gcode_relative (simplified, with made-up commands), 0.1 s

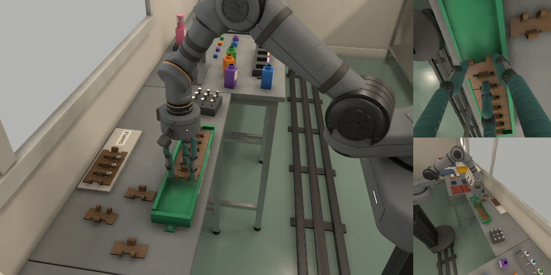R 585 -85 63, -1 1 -100, 86 51 0, 50. Base. Camera 387 637 721, 14 -79 -59, -98 -18 0

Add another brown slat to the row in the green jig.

G91 G1 X0.4 Y-1.7 Z-4.1 A0.0 B0.0 C0.5 S44.3
